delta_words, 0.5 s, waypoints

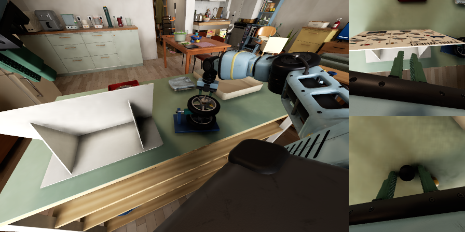R 183 414 592, -1 100 -1, 94 1 -33, 46. L -239 85 202, -7 85 52, 99 0 12, 15. Base. Camera 428, 0 68 73, 100 0 0

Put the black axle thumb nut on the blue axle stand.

R down 1 tipaway 0 close 40 L right 0 tipaway 0 B500500500
